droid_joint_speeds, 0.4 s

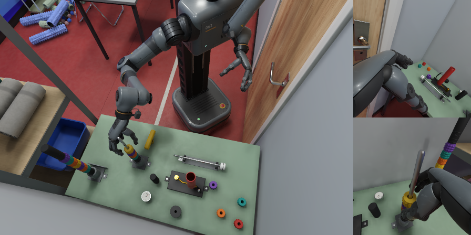R joints -23 54 40 120 33 -87 86, 401 -642 227, 44 4 -90, 9 -100 0, 56, tips 17 10 124, 27 83 125, 6 83 125, -13 41 67. L joints 151 35 -113 144 -146 58 33, 381 -99 265, 24 -83 -50, -97 -26 -3, 96, tips 17 13 122, 29 -106 123, 6 -107 125, -18 -107 121. Torso joints 581. Base. Camera 787 -549 1051, -43 16 -89, 49 87 -8

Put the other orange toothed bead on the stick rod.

[-0.24, -0.21, 0.30, 0.33, 0.09, -0.10, -0.13, 0.36, 0.000, -0.003, 0.000, 0.000, 0.005, 0.000, 0.000, 0.004, 0.000, 0.000, 0.000, 0.000, 0.00, 0.00, 0.00, 0.00, 0.00, 0.00, 0.00, 0.00, 0.000, 0.000, 0.000, 0.000, 0.000, 0.000, 0.000, 0.000, 0.000, 0.000, 0.000, 0.000, 0.000, 0.000, 0.000, 0.000]
